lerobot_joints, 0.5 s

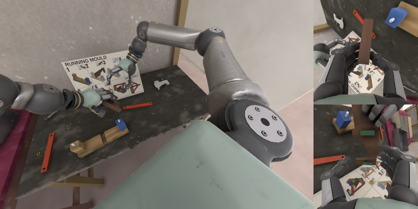R joints 99 50 -97 84 -60 48 70, 585 -159 202, -10 76 -64, 40 62 67, 76, tips 0 -47 145, 23 47 147, 0 46 146, -23 46 146. L joints 95 31 -82 120 -62 -11 98, 504 -67 207, 32 -55 -77, -6 80 -60, 11, tips 0 14 143, 23 -14 146, 0 -14 146, -23 -14 146. Torso joints 687. Base. Camera 115 -49 587, 48 -39 -79, -63 -78 0
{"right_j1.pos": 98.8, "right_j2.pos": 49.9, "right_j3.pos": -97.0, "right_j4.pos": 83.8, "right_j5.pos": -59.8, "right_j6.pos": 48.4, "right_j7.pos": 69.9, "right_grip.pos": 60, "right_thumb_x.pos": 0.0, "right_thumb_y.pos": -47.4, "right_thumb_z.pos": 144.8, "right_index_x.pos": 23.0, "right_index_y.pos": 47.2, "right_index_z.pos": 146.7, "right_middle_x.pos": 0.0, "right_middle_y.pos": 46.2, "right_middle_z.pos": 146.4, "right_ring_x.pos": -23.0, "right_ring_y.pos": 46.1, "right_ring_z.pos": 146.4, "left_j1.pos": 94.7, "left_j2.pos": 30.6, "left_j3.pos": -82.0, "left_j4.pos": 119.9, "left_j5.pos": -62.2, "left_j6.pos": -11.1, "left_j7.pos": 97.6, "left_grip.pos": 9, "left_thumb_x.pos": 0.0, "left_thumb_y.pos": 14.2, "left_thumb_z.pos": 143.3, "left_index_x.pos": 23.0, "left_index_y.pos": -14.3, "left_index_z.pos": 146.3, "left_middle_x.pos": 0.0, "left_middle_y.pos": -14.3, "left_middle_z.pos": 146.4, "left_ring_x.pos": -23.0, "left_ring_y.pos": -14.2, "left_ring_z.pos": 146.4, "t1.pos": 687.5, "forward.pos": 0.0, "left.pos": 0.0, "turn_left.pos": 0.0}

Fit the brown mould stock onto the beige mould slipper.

{"right_j1.pos": 101.2, "right_j2.pos": 63.3, "right_j3.pos": -96.3, "right_j4.pos": 98.2, "right_j5.pos": -57.2, "right_j6.pos": 29.2, "right_j7.pos": 67.4, "right_grip.pos": 94, "right_thumb_x.pos": 0.0, "right_thumb_y.pos": -70.5, "right_thumb_z.pos": 145.0, "right_index_x.pos": 23.0, "right_index_y.pos": 70.1, "right_index_z.pos": 146.9, "right_middle_x.pos": 0.0, "right_middle_y.pos": 69.0, "right_middle_z.pos": 146.6, "right_ring_x.pos": -23.0, "right_ring_y.pos": 68.9, "right_ring_z.pos": 146.6, "left_j1.pos": 100.2, "left_j2.pos": 32.1, "left_j3.pos": -88.5, "left_j4.pos": 130.2, "left_j5.pos": -69.7, "left_j6.pos": -22.9, "left_j7.pos": 99.0, "left_grip.pos": 0, "left_thumb_x.pos": 0.0, "left_thumb_y.pos": -25.2, "left_thumb_z.pos": 114.6, "left_index_x.pos": 23.0, "left_index_y.pos": 11.1, "left_index_z.pos": 134.0, "left_middle_x.pos": 0.0, "left_middle_y.pos": 11.0, "left_middle_z.pos": 134.1, "left_ring_x.pos": -23.0, "left_ring_y.pos": 11.4, "left_ring_z.pos": 133.8, "t1.pos": 687.0, "forward.pos": 0.0, "left.pos": 0.1, "turn_left.pos": 0.0}
